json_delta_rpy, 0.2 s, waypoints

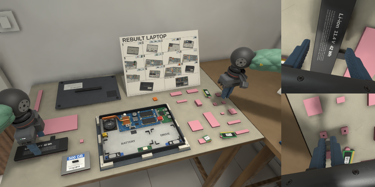R 800 -314 57, 0 0 -100, 0 100 0, 10. L 743 519 55, 0 0 -100, 100 -1 0, 69. Camera 286 254 635, 72 -20 -66, -26 -97 1

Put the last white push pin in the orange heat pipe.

{"right": {"position": {"x": -3.0, "y": 44.5, "z": 22.9}, "rotation": {"roll": -0.1, "pitch": 0.1, "yaw": 0.0}, "grip": 0.06}, "left": {"position": {"x": -0.2, "y": 0.2, "z": 0.1}}}
